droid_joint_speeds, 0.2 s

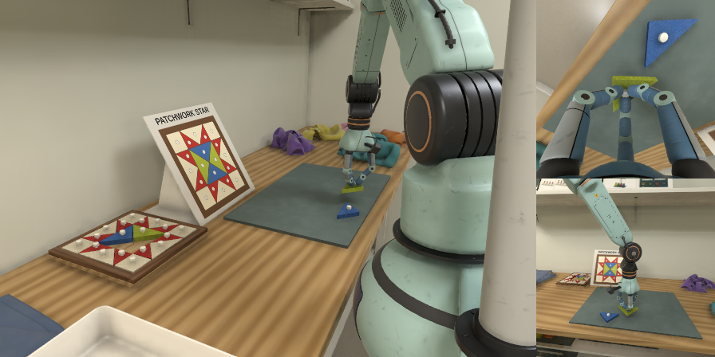R joints 62 40 104 8 35 -84, 221 -448 74, 0 0 -100, 96 27 0, 8, tips 0 -12 146, 10 6 146, -10 5 146. Torso joints 308. Base. Camera -2 550 419, 42 -85 -33, -90 -45 1

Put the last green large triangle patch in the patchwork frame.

[-0.41, -0.28, 0.40, 0.00, -0.16, -0.20, 1.00, 0.000, 0.000, 0.000, 0.000, 0.000, 0.000, 0.000, 0.000, 0.000, 0.000, 0.000, 0.000, 0.00]
